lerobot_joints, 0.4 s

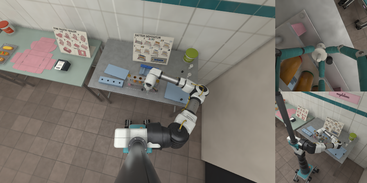R joints 68 43 -79 112 -116 90 139, 455 -109 76, 15 -3 -99, -32 95 -7, 30, tips 0 -24 198, 15 9 197, -20 13 199. Torso joints 447. Base. Head 0 69. Camera 37 -8 1096, 36 0 -93, 0 -100 0
{"j1.pos": 67.8, "j2.pos": 42.8, "j3.pos": -79.4, "j4.pos": 112.0, "j5.pos": -115.9, "j6.pos": 89.6, "j7.pos": 138.7, "grip.pos": 17, "thumb_x.pos": 0.0, "thumb_y.pos": -23.7, "thumb_z.pos": 198.5, "index_x.pos": 15.0, "index_y.pos": 8.8, "index_z.pos": 197.5, "middle_x.pos": -19.5, "middle_y.pos": 12.8, "middle_z.pos": 198.9, "t1.pos": 446.6, "forward.pos": 0.0, "left.pos": 0.0, "turn_left.pos": 0.0, "pan.pos": 0.0, "tilt.pos": 68.6}

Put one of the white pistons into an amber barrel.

{"j1.pos": 68.5, "j2.pos": 42.8, "j3.pos": -78.9, "j4.pos": 112.5, "j5.pos": -115.1, "j6.pos": 90.5, "j7.pos": 138.8, "grip.pos": 9, "thumb_x.pos": 0.0, "thumb_y.pos": -12.6, "thumb_z.pos": 195.5, "index_x.pos": 7.5, "index_y.pos": 4.1, "index_z.pos": 195.1, "middle_x.pos": -7.6, "middle_y.pos": 0.8, "middle_z.pos": 193.9, "t1.pos": 446.7, "forward.pos": 0.0, "left.pos": 0.1, "turn_left.pos": 0.0, "pan.pos": 0.0, "tilt.pos": 68.6}
